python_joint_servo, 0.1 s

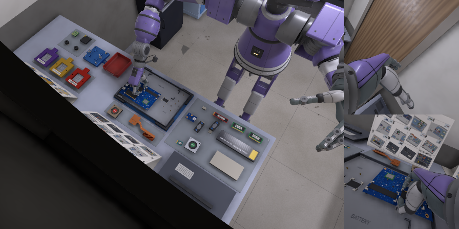R joints 26 83 -45 96 86 -18 11, 411 -412 19, 1 25 -97, 100 -1 1, 20, tips 16 23 107, 18 70 108, 6 45 62, -10 43 56. L joints 85 49 -12 128 42 -101 120, 487 247 576, 79 -56 -24, -56 -82 5, 96, tips 15 12 123, 21 -106 124, 4 -106 125, -13 -107 122. Torso joints 500. Base. Camera 848 133 1089, -35 -28 -90, -58 81 -3
right.servo_j([0.459, 1.450, -0.779, 1.679, 1.508, -0.307, 0.198])
right.gripper.move(0.020)
right.move_thumb(0.016, 0.023, 0.107)
right.move_index(0.018, 0.070, 0.108)
right.move_middle(0.006, 0.045, 0.062)
right.move_ring(-0.010, 0.043, 0.056)
left.servo_j([1.483, 0.848, -0.218, 2.242, 0.737, -1.771, 2.088])
left.gripper.move(0.096)
left.move_thumb(0.015, 0.012, 0.123)
left.move_index(0.021, -0.106, 0.124)
left.move_middle(0.004, -0.106, 0.125)
left.move_ring(-0.013, -0.107, 0.122)
torso.move(0.500)
base.move(0.000, 0.000, 0.000)

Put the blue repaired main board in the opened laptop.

right.servo_j([0.457, 1.437, -0.781, 1.667, 1.505, -0.303, 0.190])
right.gripper.move(0.005)
right.move_thumb(0.016, 0.031, 0.104)
right.move_index(0.019, 0.061, 0.104)
